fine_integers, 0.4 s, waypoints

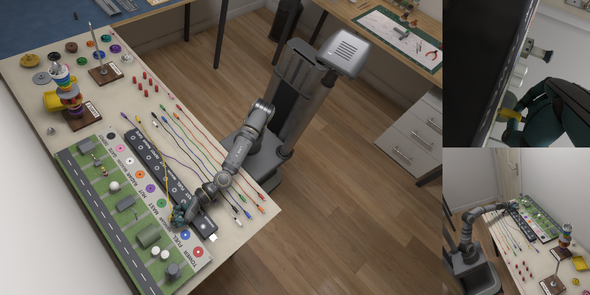R 646 146 50, 69 -57 -43, 69 70 17, 1, tips 14 29 90, 15 48 91, 5 38 53. Base. Camera 805 411 987, -43 -33 -84, -75 65 13
64551,14594,4982,8697,18392,-3150,141,1433,2907,9006,1533,4815,9138,547,3802,5281,0,0,0

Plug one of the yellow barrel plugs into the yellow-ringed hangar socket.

64502,14600,4375,8698,18401,-3160,26,1941,5216,7398,2134,2711,7430,547,3702,5381,-7,-3,1
